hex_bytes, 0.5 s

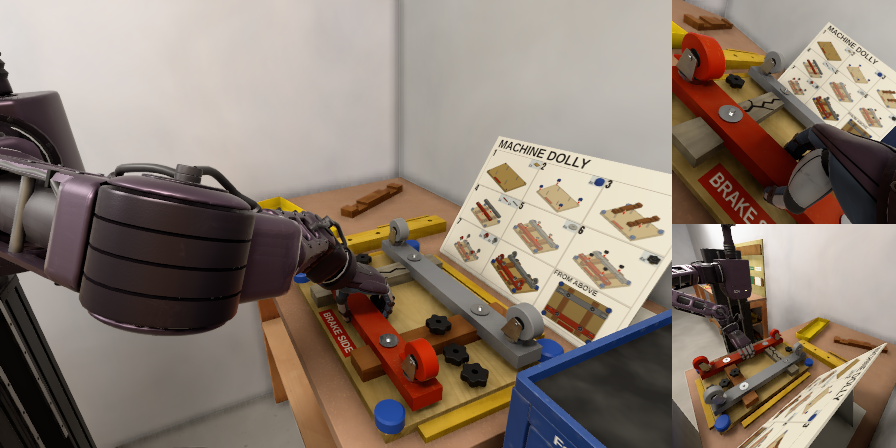R 14 392 522, -5 99 11, 86 -1 51, 36, tips 13 17 104, 17 66 105, 3 65 105, -10 63 102, -24 62 92. Base. Camera 435, -3 41 91, 100 7 0

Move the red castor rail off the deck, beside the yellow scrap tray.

82780779E800800800BC78058147FC8047F37F97FD7EB7FB8008008008007F2800800800800
